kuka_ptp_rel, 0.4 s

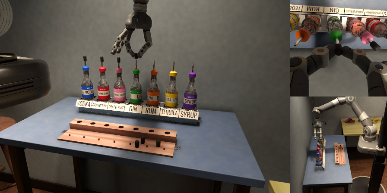R joints 40 46 57 88 -58 81 -108, 650 -6 305, -3 8 -100, -30 95 9, 8, tips 0 -17 175, 30 99 174, 0 14 177, -30 98 175. Torso joints 876. Camera -139 -516 406, 82 48 -31, 51 -86 1

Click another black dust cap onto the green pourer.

PTP_REL {A1 -0.41, A2 1.78, A3 -1.08, A4 1.04, A5 -0.21, A6 -2.95, A7 1.64}
GRIP(0.0)
SET_thumb({thumb_x 0.0, thumb_y 8.0, thumb_z -6.1})
SET_index({index_x 0.0, index_y -5.9, index_z 2.6})
SET_middle({middle_x 0.0, middle_y -10.4, middle_z -11.1})
SET_ring({ring_x 0.0, ring_y -5.8, ring_z 2.7})
